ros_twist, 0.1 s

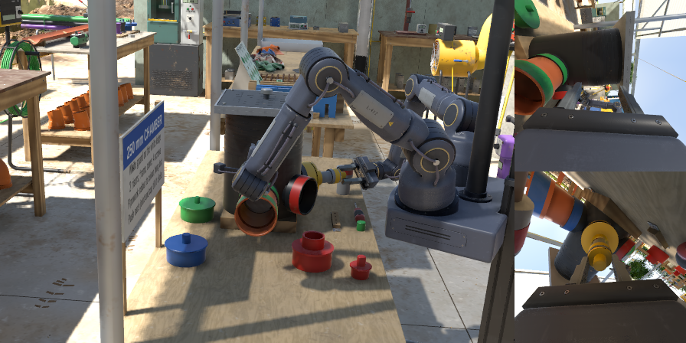R 468 -265 774, 52 85 0, -65 40 -64, 42. L 495 273 955, 45 -89 0, -15 -8 99, 69. Base. Camera -325 1644 1420, 49 -82 -30, -85 -52 4

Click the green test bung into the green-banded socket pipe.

right_twist: {linear: {x: -0.049, y: -0.076, z: 0.001}, angular: {x: 0.00, y: 0.00, z: 0.00}}
right_gripper: {position: 0.042}
left_twist: {linear: {x: 0.000, y: 0.000, z: 0.000}, angular: {x: 0.00, y: 0.00, z: 0.00}}
left_gripper: {position: 0.069}
cmd_vel: {linear: {x: 0.000, y: 0.000}, angular: {z: 0.00}}
